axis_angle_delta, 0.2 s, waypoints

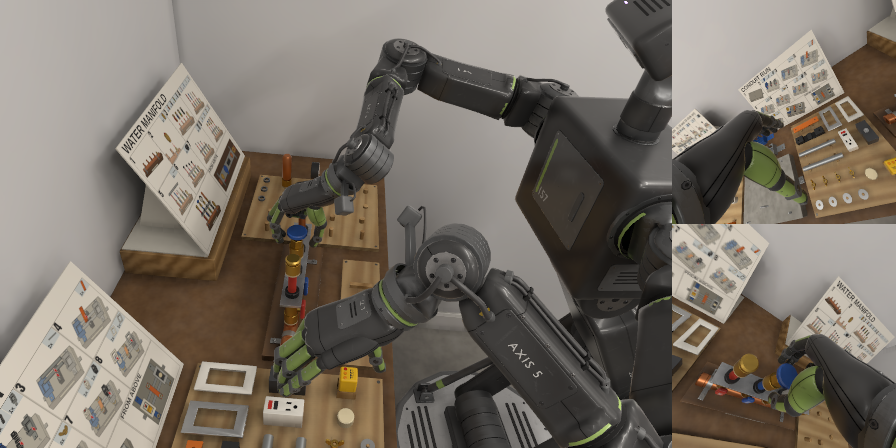R 553 -46 1019, 4 -3 -100, 96 -27 4, 47, tips 15 16 124, 24 77 125, 7 78 126, -10 41 63, -22 39 58. L 519 299 1112, 0 0 -100, -100 0 0, 96, tips 15 12 123, 21 -106 124, 4 -106 125, -13 -107 122, -28 -104 102. Base. Camera 584 650 1635, -11 -76 -64, -99 8 8

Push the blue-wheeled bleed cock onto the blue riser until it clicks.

right position: 0.0 -0.2 1.9; rotation: 0.62 0.79 0.00 1.1; gripper: 4.7; thumb: 0.0 0.0 0.0; index: 0.0 0.0 0.0; middle: 0.0 0.0 0.0; ring: 0.0 0.0 0.2; little: 0.1 0.0 0.1
left position: 0.0 0.0 0.0
base: 0.0 0.0 0.0
